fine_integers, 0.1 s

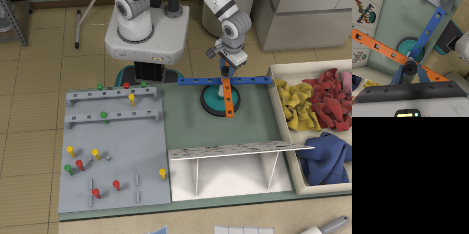R 357 399 194, 0 0 -100, -72 -70 0, 35. Camera 1157 313 1208, -50 -6 -87, -13 99 1
35729,39942,19369,-28947,12205,35,3458

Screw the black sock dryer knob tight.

35844,39861,19450,-25051,18949,32,45
